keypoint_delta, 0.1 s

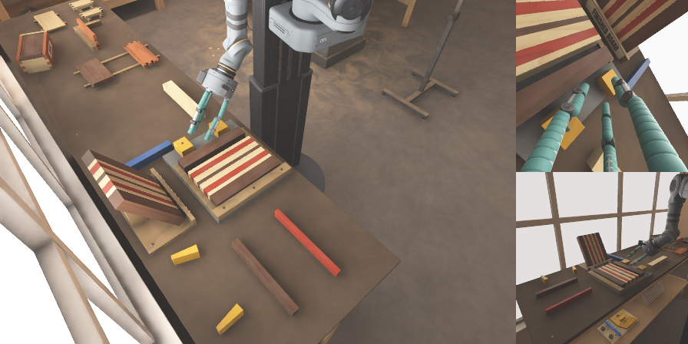R -198 791 804, -45 69 -57, -44 -72 -53, 54. Base. Camera 863, 0 78 62, 100 0 0

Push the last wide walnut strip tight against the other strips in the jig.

R498518500504501498507501495 B500500500
